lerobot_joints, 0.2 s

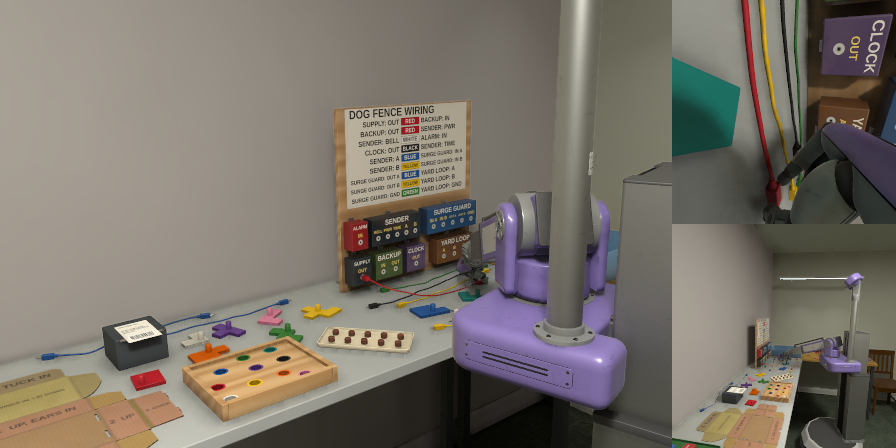R joints 49 70 125 -34 -15 -25, 500 -591 15, -18 -74 -65, 97 -23 -1, 7, tips 15 29 122, 15 66 123, 6 36 87, -8 32 78, -18 32 70. Torso joints 686. Base. Camera -370 1059 626, 64 -73 -22, -75 -66 -3
{"j1.pos": 48.8, "j2.pos": 70.0, "j3.pos": 125.2, "j4.pos": -34.2, "j5.pos": -14.6, "j6.pos": -24.6, "grip.pos": 7, "thumb_x.pos": 14.6, "thumb_y.pos": 29.2, "thumb_z.pos": 121.7, "index_x.pos": 15.2, "index_y.pos": 66.2, "index_z.pos": 122.7, "middle_x.pos": 6.2, "middle_y.pos": 36.1, "middle_z.pos": 86.7, "ring_x.pos": -8.5, "ring_y.pos": 31.7, "ring_z.pos": 78.4, "little_x.pos": -18.1, "little_y.pos": 32.2, "little_z.pos": 70.2, "t1.pos": 686.3, "forward.pos": 0.0, "left.pos": 0.0, "turn_left.pos": 0.0}

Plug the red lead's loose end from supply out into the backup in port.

{"j1.pos": 48.8, "j2.pos": 69.7, "j3.pos": 126.4, "j4.pos": -34.5, "j5.pos": -14.4, "j6.pos": -24.2, "grip.pos": 7, "thumb_x.pos": 14.1, "thumb_y.pos": 29.2, "thumb_z.pos": 121.8, "index_x.pos": 15.0, "index_y.pos": 65.1, "index_z.pos": 122.8, "middle_x.pos": 6.2, "middle_y.pos": 36.2, "middle_z.pos": 86.9, "ring_x.pos": -8.3, "ring_y.pos": 31.1, "ring_z.pos": 77.9, "little_x.pos": -17.8, "little_y.pos": 32.5, "little_z.pos": 70.8, "t1.pos": 686.3, "forward.pos": 0.0, "left.pos": 0.0, "turn_left.pos": 0.0}
